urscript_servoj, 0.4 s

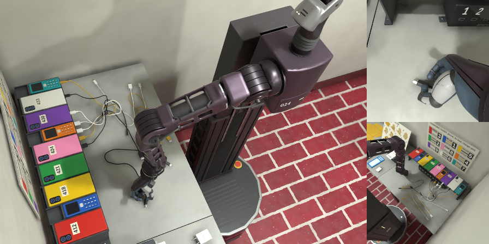R joints -18 76 -74 90 -24 -37 -117, 101 -481 9, 57 13 -81, -45 -77 -44, 8, tips 15 24 91, 15 53 92, 6 36 62, -8 34 55, -18 33 50. Torso joints 840. Base. Camera 575 -745 1450, -43 32 -84, 43 90 12
servoj([-0.3102, 1.3271, -1.2973, 1.5762, -0.4212, -0.6474, -2.0476])
rq_move(230)
set_thumb([0.015, 0.024, 0.091])
set_index([0.015, 0.053, 0.092])
set_middle([0.006, 0.036, 0.062])
set_ring([-0.008, 0.034, 0.055])
set_little([-0.018, 0.033, 0.050])
set_torso([0.840])
set_base([0.000, 0.000, 0.0000])

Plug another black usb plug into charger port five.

servoj([-0.2671, 1.3093, -1.3174, 1.6044, -0.2995, -0.7300, -2.1852])
rq_move(239)
set_thumb([0.013, 0.027, 0.090])
set_index([0.015, 0.054, 0.092])
set_middle([0.006, 0.037, 0.063])
set_base([0.000, 0.000, -0.0001])
